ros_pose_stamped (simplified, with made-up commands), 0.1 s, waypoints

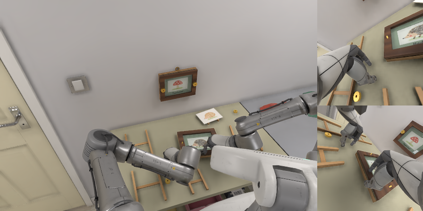R 502 -182 41, 16 13 -98, 77 60 21, 19, tips 15 26 134, 16 75 136, 7 47 80, -11 43 72. L 510 7 18, 3 2 -100, -94 -34 -4, 23, tips 14 -23 134, 17 -78 136, 7 -47 80, -11 -43 71. Base. Camera -47 205 898, 74 -18 -65, -27 -96 -4
right_pose: {position: {x: 0.5024, y: -0.1818, z: 0.0408}, orientation: {x: 0.434, y: 0.895, z: 0.094, w: 0.045}}
right_gripper: {position: 0.0188}
right_thumb: {thumb_x: 0.0145, thumb_y: 0.0260, thumb_z: 0.1343}
right_index: {index_x: 0.0161, index_y: 0.0749, index_z: 0.1359}
right_middle: {middle_x: 0.0068, middle_y: 0.0470, middle_z: 0.0803}
right_ring: {ring_x: -0.0106, ring_y: 0.0434, ring_z: 0.0715}
left_pose: {position: {x: 0.5098, y: 0.0072, z: 0.0177}, orientation: {x: -0.817, y: 0.576, z: -0.009, w: 0.016}}
left_gripper: {position: 0.0229}
left_thumb: {thumb_x: 0.0141, thumb_y: -0.0233, thumb_z: 0.1342}
left_index: {index_x: 0.0167, index_y: -0.0780, index_z: 0.1356}
left_middle: {middle_x: 0.0066, middle_y: -0.0469, middle_z: 0.0801}
left_ring: {ring_x: -0.0108, ring_y: -0.0433, ring_z: 0.0713}
base: {forward: 0.0000, left: 0.0000, turn_left: 0.000}

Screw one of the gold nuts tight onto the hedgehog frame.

right_pose: {position: {x: 0.5019, y: -0.1824, z: 0.0278}, orientation: {x: 0.443, y: 0.892, z: 0.076, w: 0.039}}
right_gripper: {position: 0.0206}
right_thumb: {thumb_x: 0.0148, thumb_y: 0.0260, thumb_z: 0.1344}
right_index: {index_x: 0.0171, index_y: 0.0768, index_z: 0.1363}
right_middle: {middle_x: 0.0067, middle_y: 0.0470, middle_z: 0.0805}
right_ring: {ring_x: -0.0106, ring_y: 0.0435, ring_z: 0.0719}
left_pose: {position: {x: 0.5106, y: 0.0070, z: 0.0329}, orientation: {x: -0.817, y: 0.576, z: -0.009, w: 0.016}}
left_gripper: {position: 0.0233}
left_thumb: {thumb_x: 0.0141, thumb_y: -0.0233, thumb_z: 0.1339}
left_index: {index_x: 0.0166, index_y: -0.0781, index_z: 0.1356}
left_middle: {middle_x: 0.0065, middle_y: -0.0470, middle_z: 0.0796}
left_ring: {ring_x: -0.0101, ring_y: -0.0433, ring_z: 0.0714}
base: {forward: 0.0002, left: 0.0000, turn_left: 0.001}
